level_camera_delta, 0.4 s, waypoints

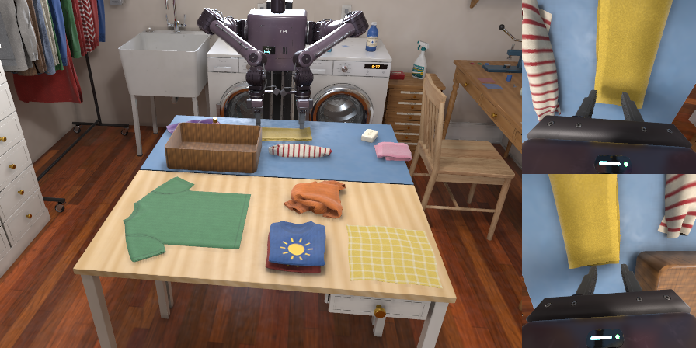R -8 799 1765, 6 100 -6, 0 -6 -100, 44. L 184 801 1768, 0 100 -6, 0 6 100, 46. Base. Camera 870, 0 51 86, 100 0 0

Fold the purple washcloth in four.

R465436549507510505496 L510434527506510500495 B500500500
